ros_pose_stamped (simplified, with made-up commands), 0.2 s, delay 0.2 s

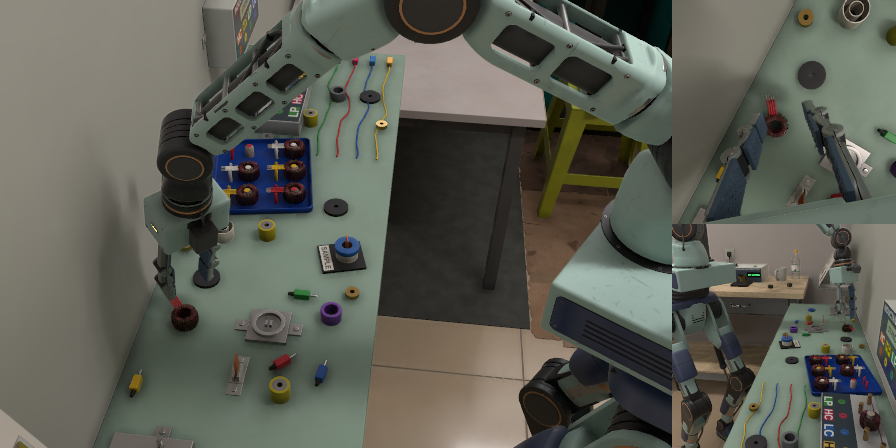R 571 306 78, 22 -7 -97, -25 -97 1, 49. Camera -100 834 933, 45 -59 -67, -79 -61 1
pose: {position: {x: 0.5710, y: 0.3056, z: 0.0778}, orientation: {x: 0.985, y: -0.125, z: 0.115, w: 0.018}}
gripper: {position: 0.0493}

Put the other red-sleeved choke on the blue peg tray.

pose: {position: {x: 0.5585, y: 0.3309, z: 0.0667}, orientation: {x: 0.977, y: -0.170, z: 0.126, w: 0.023}}
